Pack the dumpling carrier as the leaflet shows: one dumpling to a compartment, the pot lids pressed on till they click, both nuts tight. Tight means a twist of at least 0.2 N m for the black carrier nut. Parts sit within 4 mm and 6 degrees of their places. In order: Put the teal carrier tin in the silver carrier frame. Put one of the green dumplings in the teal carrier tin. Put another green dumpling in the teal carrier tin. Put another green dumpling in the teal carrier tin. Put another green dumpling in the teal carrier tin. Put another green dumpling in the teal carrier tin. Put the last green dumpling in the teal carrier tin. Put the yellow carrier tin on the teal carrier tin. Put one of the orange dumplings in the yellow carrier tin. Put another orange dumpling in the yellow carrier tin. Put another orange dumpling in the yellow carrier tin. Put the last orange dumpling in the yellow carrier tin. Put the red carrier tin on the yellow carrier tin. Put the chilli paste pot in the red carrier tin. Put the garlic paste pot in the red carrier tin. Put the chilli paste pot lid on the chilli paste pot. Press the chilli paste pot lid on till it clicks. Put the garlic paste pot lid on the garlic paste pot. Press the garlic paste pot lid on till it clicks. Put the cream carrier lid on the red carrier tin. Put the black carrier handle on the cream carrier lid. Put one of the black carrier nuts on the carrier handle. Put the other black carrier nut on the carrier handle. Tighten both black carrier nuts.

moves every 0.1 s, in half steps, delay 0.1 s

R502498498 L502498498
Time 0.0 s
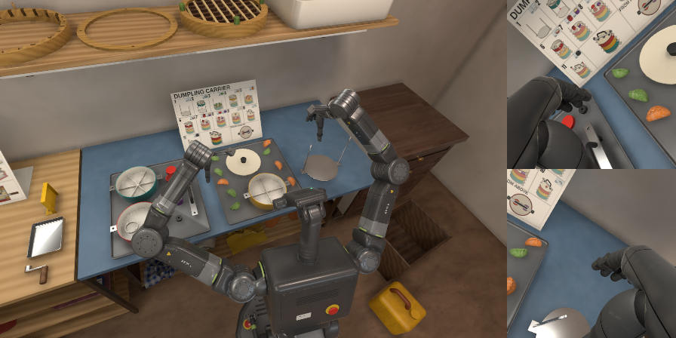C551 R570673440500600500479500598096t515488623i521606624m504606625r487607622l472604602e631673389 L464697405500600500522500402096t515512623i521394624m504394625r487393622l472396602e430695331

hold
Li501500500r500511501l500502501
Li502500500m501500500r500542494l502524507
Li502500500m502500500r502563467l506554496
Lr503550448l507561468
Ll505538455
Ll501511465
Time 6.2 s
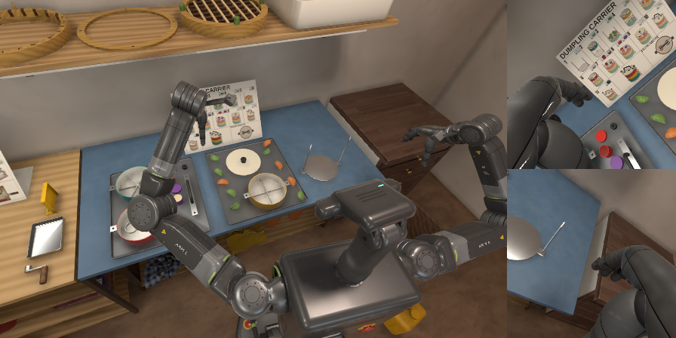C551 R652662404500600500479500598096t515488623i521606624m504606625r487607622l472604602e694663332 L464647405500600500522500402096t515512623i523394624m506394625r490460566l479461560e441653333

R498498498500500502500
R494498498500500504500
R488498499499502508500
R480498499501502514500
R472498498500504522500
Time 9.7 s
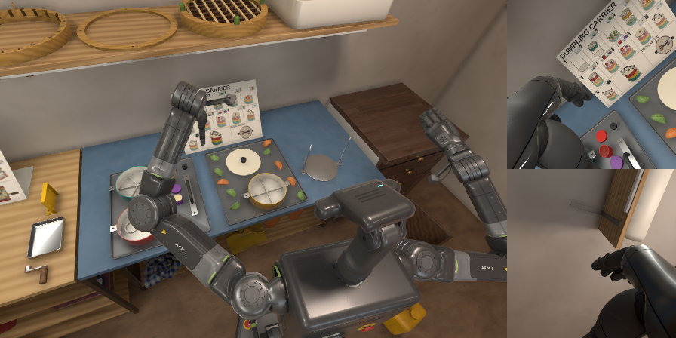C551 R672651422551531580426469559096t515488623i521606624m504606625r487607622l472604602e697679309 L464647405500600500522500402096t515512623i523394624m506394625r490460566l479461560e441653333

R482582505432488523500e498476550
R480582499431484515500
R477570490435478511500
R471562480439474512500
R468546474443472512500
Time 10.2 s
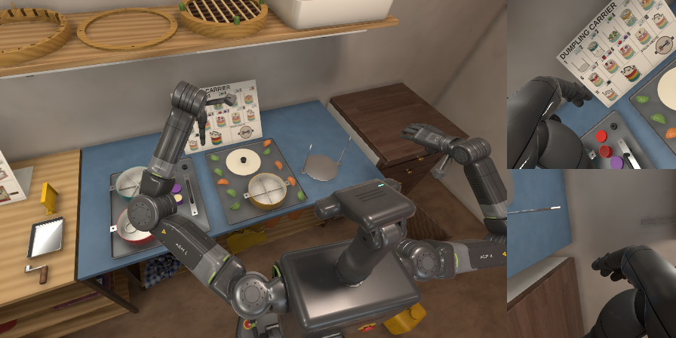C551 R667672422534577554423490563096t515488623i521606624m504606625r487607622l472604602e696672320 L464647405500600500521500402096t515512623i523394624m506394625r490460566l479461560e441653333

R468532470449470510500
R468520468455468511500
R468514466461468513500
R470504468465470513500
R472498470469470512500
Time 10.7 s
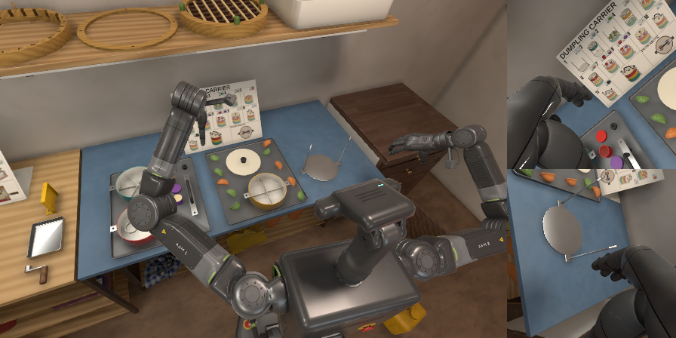C551 R658682413516596523409505542096t515488623i521606624m504606625r487607622l472604602e695667329 L464647405500600500522500402096t515512623i523394624m506394625r490460566l479461560e441653333

R476492472475474510500
R480492476479476511500
R484490479483480511500
R487490483487484509500
R491490485491488507500
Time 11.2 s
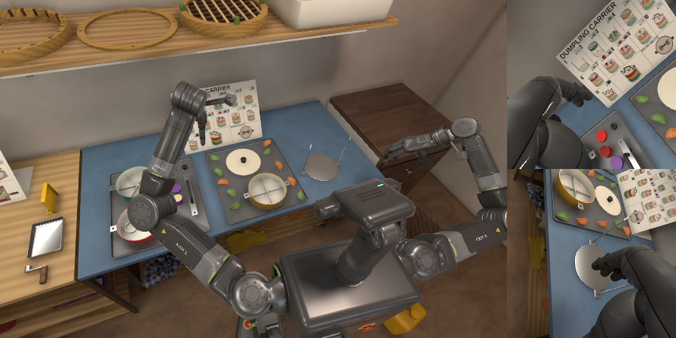C551 R653681407504600505402503520096t515488623i521606624m504606625r487607622l472604602e693663335 L464647405500600500522500402096t515512623i523394624m506394625r490460566l479461560e441653333

R493492489494490504500
hold
R498496498498498500500
hold
R498498498
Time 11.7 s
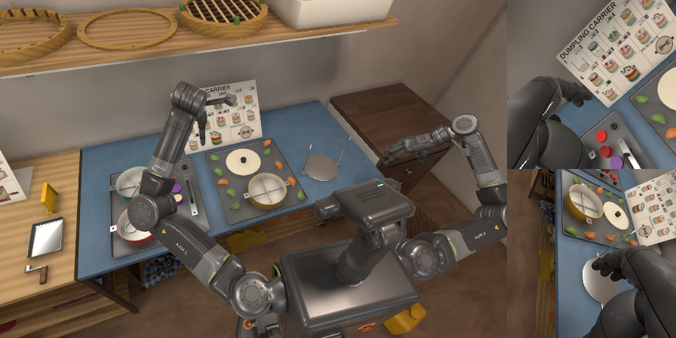C551 R651680405500600500401500513096t515488623i521606624m504606625r487607622l472604602e692663337 L464647405500600500522500402096t515512623i523394624m506394625r490460566l479461560e441653333

hold
hold
hold
R498496498
R496494496
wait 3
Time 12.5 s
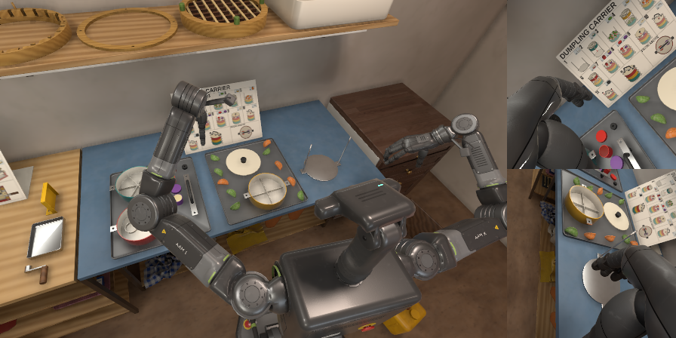C551 R651680404500600500401500513096t515488623i521606624m504606625r487607622l472604602e692662337 L464647405500600500522500402096t515512623i523394624m506394625r490460566l479461560e441653333

B502499499
B510494494
B523486486
B537478477
B545473472
B548470471
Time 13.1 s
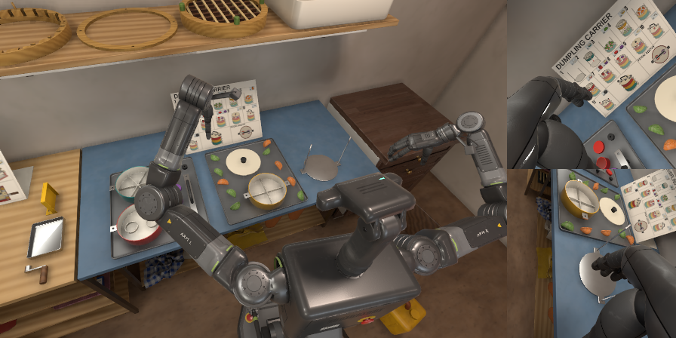C551 R657678408501600501401500517096t515488623i521606624m504606625r487607622l472604602e697662342 L470646416501600501518501402096t515512623i523394624m506394625r490460566l479461560e446653346

B545472473
B537477477
B524486485
hold
hold
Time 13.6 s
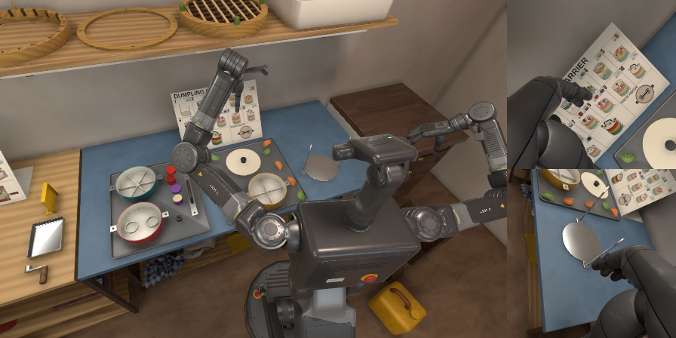C551 R677680425500600499403500525096t515488623i521606624m504606625r487607622l472604602e709663352 L492647449500600499509499400096t515512623i523394624m506394625r490460566l479461560e459653378

hold
hold
hold
hold
hold
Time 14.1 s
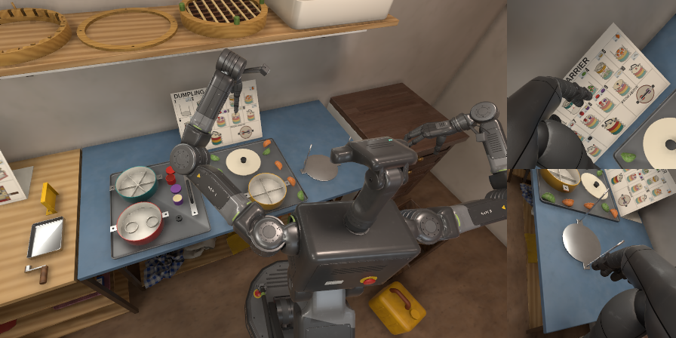C551 R676679423500600500403500525096t515488623i521606624m504606625r487607622l472604602e709662352 L491647447500600500509500400096t515512623i523394624m506394625r490460566l479461560e459653379

hold
hold
L471516488500498500500t500496501i500507501m500504500e474502474
L443538482500496500500t500491501i500513501m500509500e454516448
L408560471500494500500t500489501i501514501m500512500
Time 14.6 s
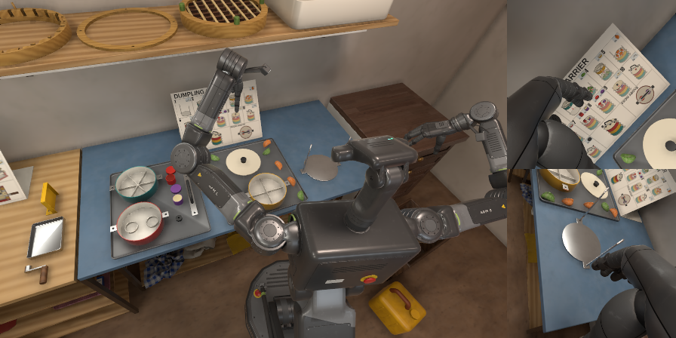C551 R677680424500600500403500525096t515488623i521606624m504606625r487607622l472604602e709662352 L490648447500600500509500400096t515511623i523397625m506395625r490460566l479461560e458653377

L390572466500494498500t500487500i501512500m500512500
L380578463500492498500t500488500i500511500m500512500
L379580461500492500500t500488500i500511500m500512500
L381580461502492500500t500488500i500504500m500512500
L384580463500492500500t500495500i500505500m500505500
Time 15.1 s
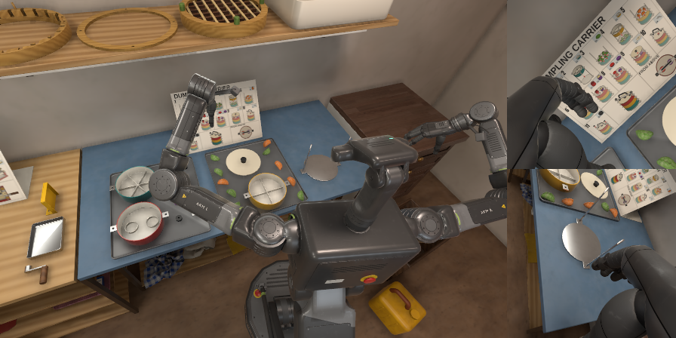C551 R676680424500600500403500525096t515488623i521606624m504606625r487607622l472604602e709662352 L464665440500600500515500401062t515492624i524418626m506414625r490460566l479461560e444664358

L380582463500492500500t500497500i500503500m500504500
L382580463500492500500t500498500i500502500
L380580463500492500500t500489499i499505499m500506499r500500498l500500498
L380580463500492500500t500499500i500501500m500501500r499500500l500500499
L380580463502492500500t500501500i500499500
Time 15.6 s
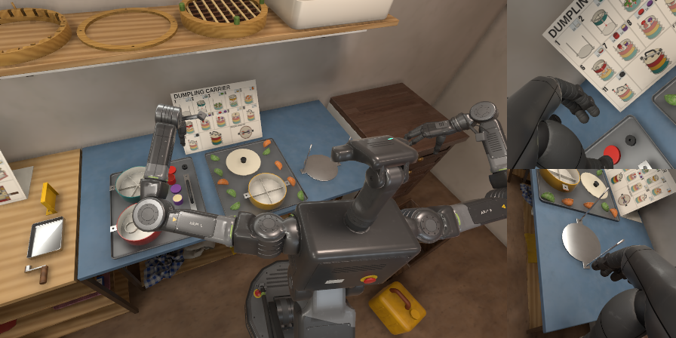C551 R676679424500600500403500525096t515488623i521606624m504606625r487607622l472604602e709662352 L436685431501600500522500402046t515483624i524423625m506423625r490460566l479461559e437669336

L382580463502492500500r500500501l500500501
L382582463500492500500
L382580465500492502500
L384580465500492502500
L388576466500492502500
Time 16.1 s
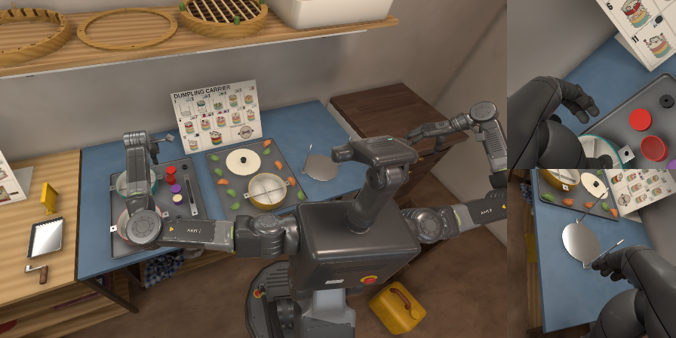C551 R676679424500600500403500525096t515488623i521606624m504606625r487607622l472604602e709662352 L407705422501600500528500404047t515484624i524422625m506422625r490460566l479461560e436669325

L408564471500494500500
L429546479
L463526489502498502500
hold
hold
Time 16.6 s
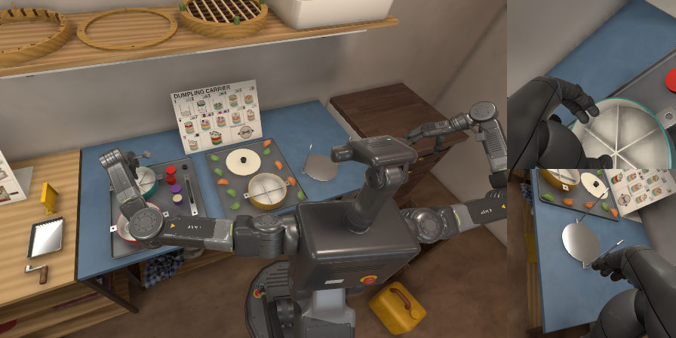C551 R676679424500600500403500525096t515488623i521606624m504606625r487607622l472604602e709662352 L386720415501600500532500405047t515484624i524422625m506422625r490460566l479461560e436672329

L502496500
hold
L496514500
L488542501
L484570501498498500500
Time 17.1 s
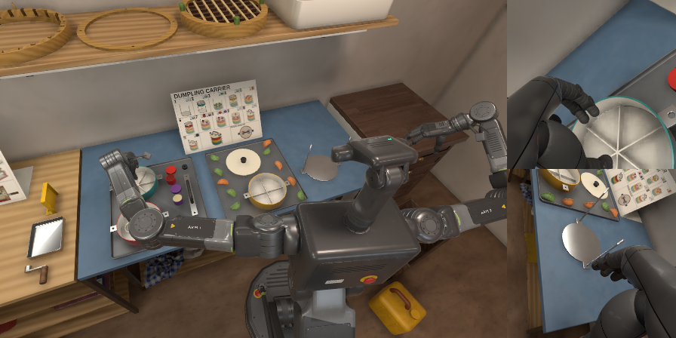C551 R676679424500600500403500525096t515488623i521606624m504606625r487607622l472604602e709662352 L386721415500600501532501405047t515484624i524422625m506422625r490460566l479461560e436672328

L484584501
L488578501500498500500
L494562500
L498538500
L500516500
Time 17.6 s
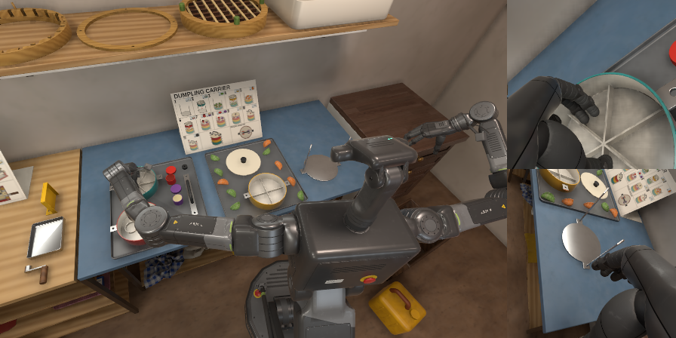C551 R676679424500600500403500525096t515488623i521606624m504606625r487607622l472604602e709662352 L382738415500600500533500406047t515484624i524422625m506422625r490460566l479461560e437678333

hold
hold
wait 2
L502496500
hold
L502496500
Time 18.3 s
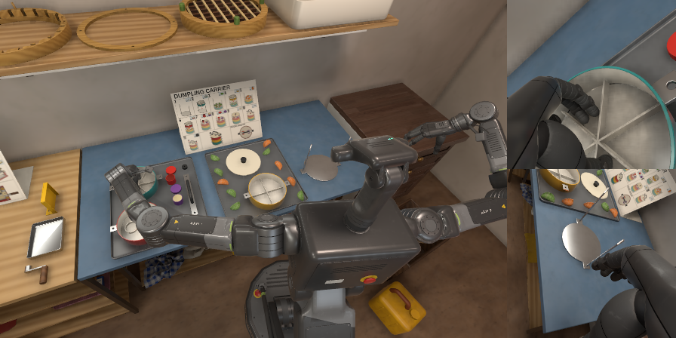C551 R676679424500600500403500525096t515488623i521606624m504606625r487607622l472604602e709662352 L382741415500600500533500406047t515484624i524422625m506422625r490460566l479461560e438679334

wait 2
Lt500495500i500505500m500505500
hold
Lt500495500i500505500m500505500
Lt500496500i500505500m500505500
Lt500496500i500505500m500505500
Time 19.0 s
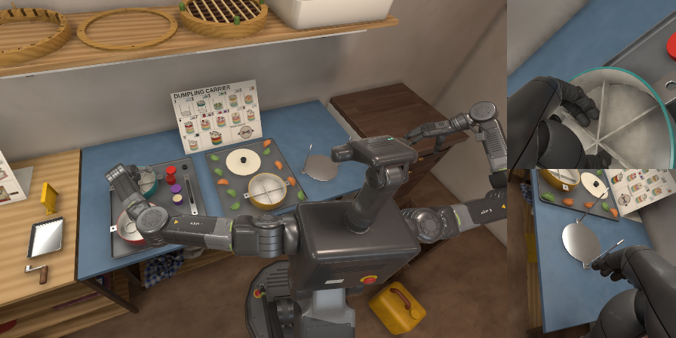C551 R676679424500600500403500525096t515488623i521606624m504606625r487607622l472604602e709662352 L382740415500600500533500406037t515479624i524427625m506428625r490460566l479461560e438679334

Lt500501500i500505500m500505500
Li500505500m501500500
Li500506500
L502498500i500506500
Lt500496499i500502499m500503499
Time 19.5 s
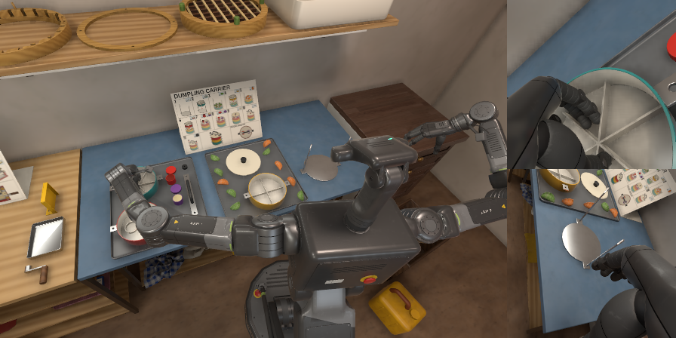C551 R676679424500600500403500525096t515488623i521606624m504606625r487607622l472604602e709662352 L382740415500600500534500406034t515480624i524434626m507430626r490460566l479461560e438679334

Lt500490499i500502499m499505499r500500498l500500498
Lt501486497i499503498m499507498r500500497l501500497
Lt501486497i499505498
Lt501487497i499506498m500506498r500500497l501499497
Lt500487498i500507499m500507498r500500497
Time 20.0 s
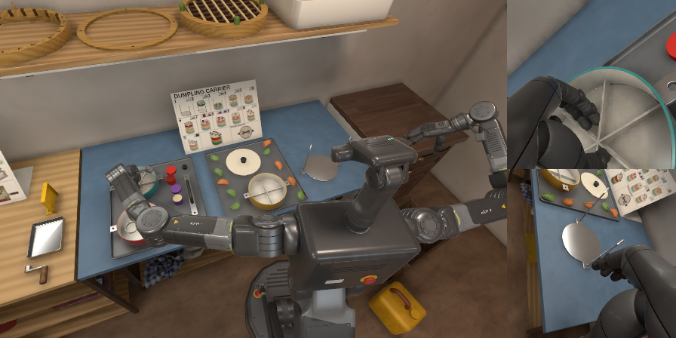C551 R676679424500600500403500525096t515488623i521606624m504606625r487607622l472604602e709662352 L382741415500600500533500406028t515476624i523435625m506432625r490460563l479461557e438679333

Ll500500498
R502500500 Lm499507498r500500497l500500498
L500494500t500484496i499508497m499508497l500499498
L500478500t500486497i499507498m499507498r500499497l500499498
L502454500i500508498m499508498l500499498
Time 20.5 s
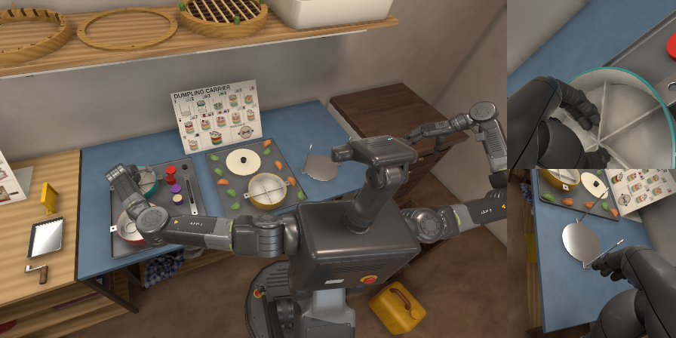C551 R676679424500600500403500525096t515488623i521606624m504606625r487607622l472604602e709662352 L382740415500600500533500406026t515476624i523436625m507433625r490460559l479460553e438679333

L506420500t501484496r500499498
L516396501i500508498l500499499
L540388507t501482496i499508498m499509497r499499499l500499499
L567400511t502480495i499509497m499510496
L597428515t502479494i499510497m499511496r500499499
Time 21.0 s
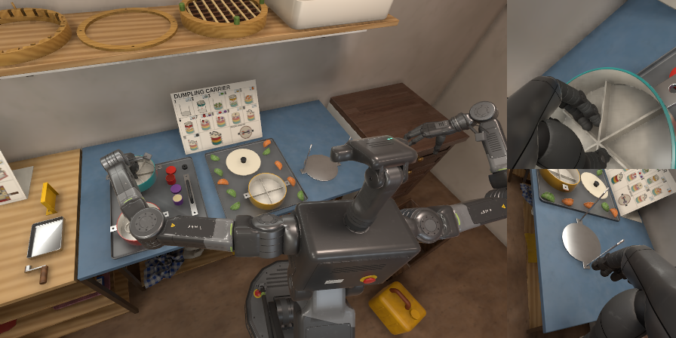C551 R676679424500600500403500525096t515488623i521606624m504606625r487607622l472604602e709662352 L387720416500600501534501406026t515476624i523437625m507434626r490458557l478458551e436673329

L613450518t502478494i499511497r500499499
L623470521500502498500m499511496
L625476523
L627478523
L623476521
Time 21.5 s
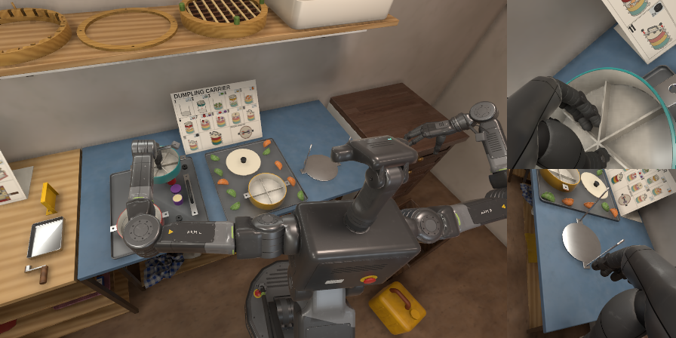C551 R676679424500600500403500525096t515488623i521606624m504606625r487607622l472604602e709662352 L415710421500600501533501406025t515476624i523437625m507434625r490457556l478458551e436667321

L625476521
L625478521
L627478523
L627478523e500516550
L623476523500502500500
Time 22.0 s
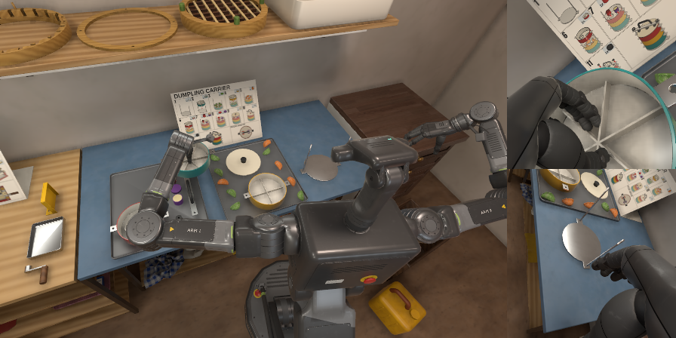C551 R676679424500600500403500525096t515488623i521606624m504606625r487607622l472604602e709662352 L445705426500600501533501406025t515476624i523437625m507434625r490457556l478458551e436670325

L623476521
L625478521
L623478521
L625478521
L625478521500502498500e535508601
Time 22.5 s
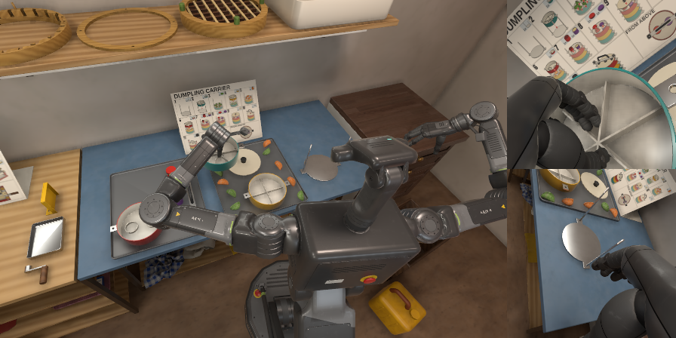C551 R676680424500600500403500525096t515488623i521606624m504606625r487607622l472604602e709662352 L476700432500600501532501405025t515476624i523437625m507434625r490457556l478458551e439674343

L625478521
L623478519
L623478519
L621478519
L623478521e577476596
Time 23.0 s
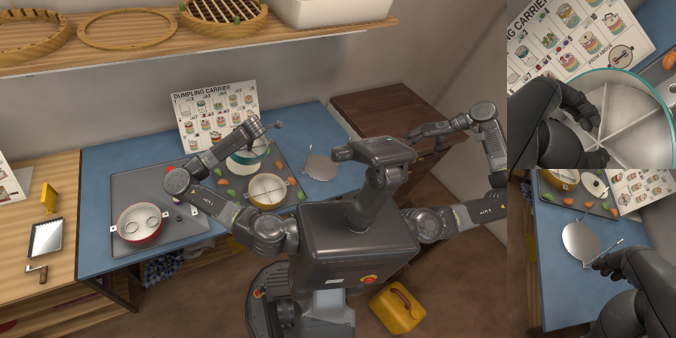C551 R677680424500600500403500525096t515488623i521606624m504606625r487607622l472604602e709663352 L506695437501600501532501405025t515476624i523437625m507434625r490457556l478458551e450676369

L621478519500502500500e576448582
L621476519e579434574
L621476519e583432566
L621478519e594434561
L621476519e597434551
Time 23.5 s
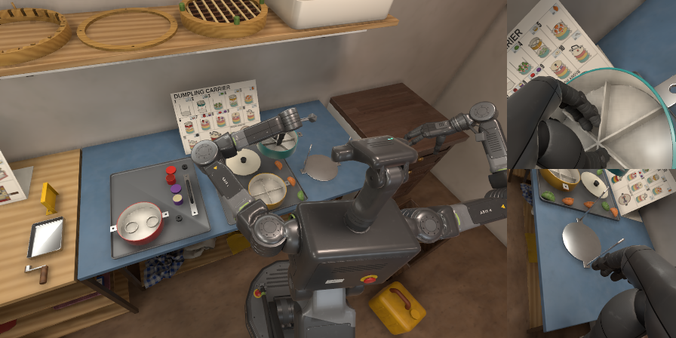C551 R677680424500600500403500525096t515488623i521606624m504606625r487607622l472604602e709663352 L537690443500600501531501405025t515476624i523437625m507434625r490457556l478458551e470665390

L621478517e607452548
L621476517e611470542
L623476517502502498500e616464533
L621476519e617452521
L621476519504502500500e621458513
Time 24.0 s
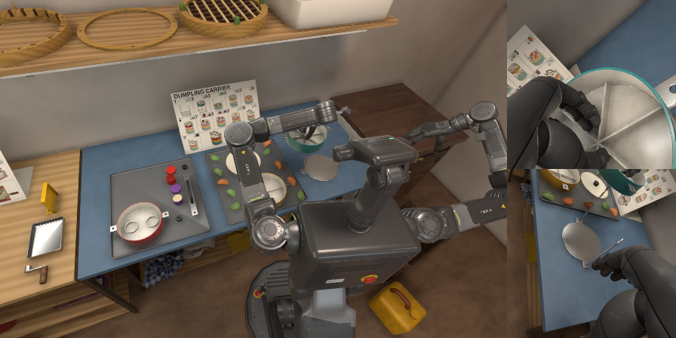C551 R677680424500600500403500525096t515488623i521606624m504606625r487607622l472604602e709663352 L567686448500600501530501405025t515476624i523437625m507434625r490457556l478458551e496653401

L619480517e624476509
Re500500498 L613500516e618478499
L599524515e605490494
L563550511e568514497
L528562504498500498500e530532504
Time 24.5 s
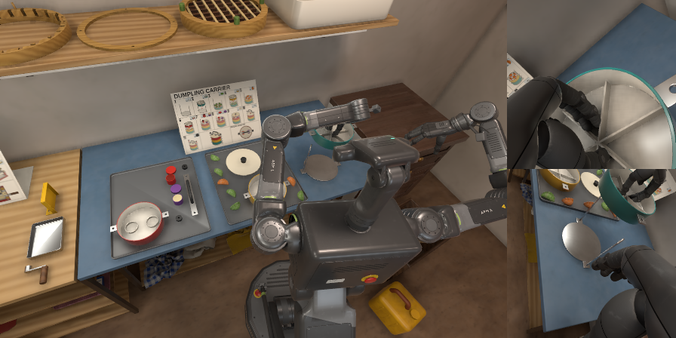C551 R677680424500600500403500525096t515488623i521606624m504606625r487607622l472604602e709662352 L595686453500600502530502405025t515476624i523437625m507434625r490457556l478458551e525646402

L500548500
L494520498
hold
hold
hold
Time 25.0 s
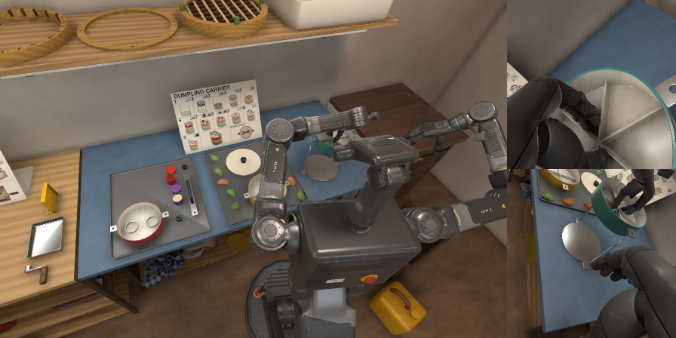C551 R676680424500600500403500525096t515488623i521606624m504606625r487607622l472604602e709662352 L596694453500600501530501405025t515476624i523437625m507434625r490457556l478458551e528650403

hold
hold
L494496496
L494496496
hold
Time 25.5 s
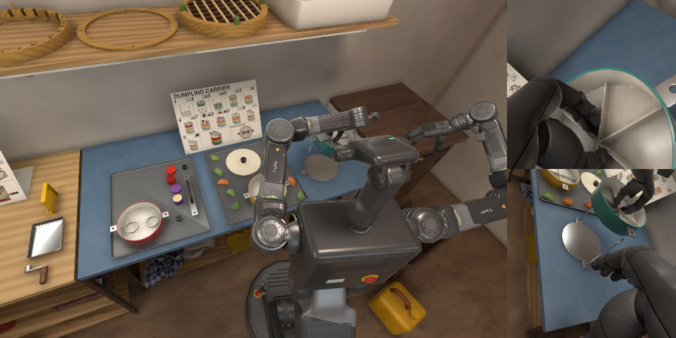C551 R677680424500600500403500525096t515488623i521606624m504606625r487607622l472604602e709662352 L596695453500600501530501405025t515476624i523437625m507434625r490457556l478458551e528650403

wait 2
L498498498502498500500
L498502498504496500500
L498504498502496500500
L498506498498498500500
L496508498496500500500
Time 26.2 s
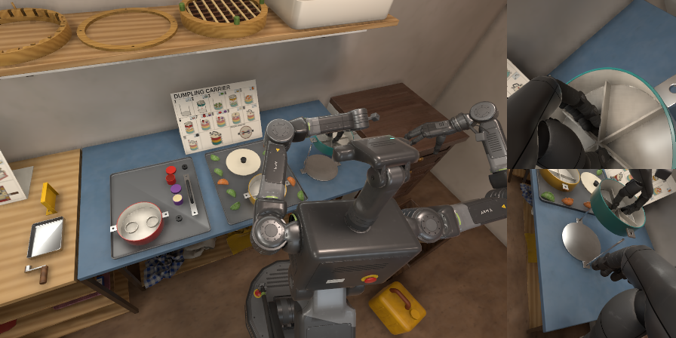C551 R677680424500600500403500525096t515488623i521606624m504606625r487607622l472604602e709662352 L596696453500600503532502405025t515476624i523437625m507434625r490457556l478458551e528651403

L498508498
L498508498t501478494i500509498m499512496
L498506498
L498508496
L496508496t501477494i499510497
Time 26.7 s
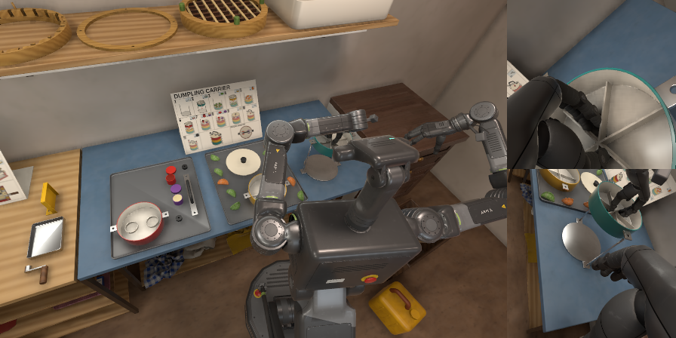C551 R677680424500600500403500525096t515488623i521606624m504606625r487607622l472604602e709662352 L596698453500600501532501405025t515476624i524437626m507435626r490457556l478458551e528652403

L498508498
L498506498
L498506498m498513495
L498506498
L496506498
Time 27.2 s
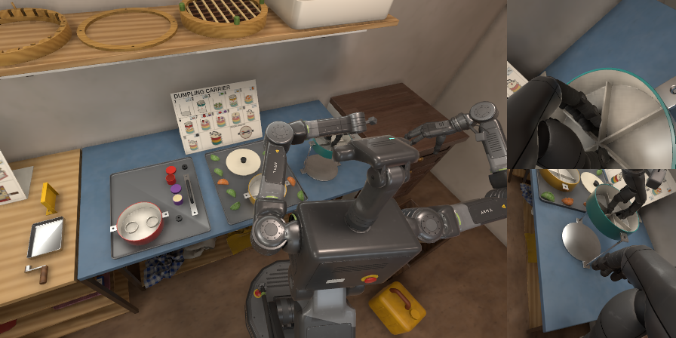C551 R677680424500600500403500525096t515488623i521606624m504606625r487607622l472604602e709662352 L596701453500600501532501405025t514476625i523437626m507435626r490457556l478458551e528654404

L498506498
L498504498
L498500498
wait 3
L498500498
L498504498
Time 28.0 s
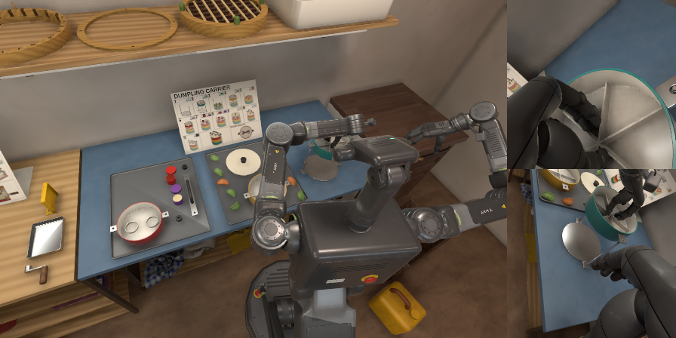C551 R677680424500600500403500525096t515488623i521606624m504606625r487607622l472604602e709662352 L596703453500600501532501405025t514476625i523437626m506435626r490457556l478458551e528655404

L498506498
L498506496
L498506496
L498508498
L498508498
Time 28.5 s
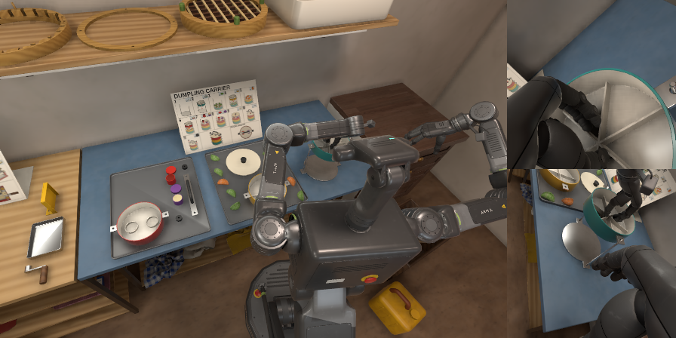C551 R677680424500600500403500525096t515488623i521606624m504606625r487607622l472604602e709662352 L596705453500600501532501405025t514476625i523437626m506435626r490457556l478458551e528656404

L498508498
L498508498
L498508498
L498508498
L498506496
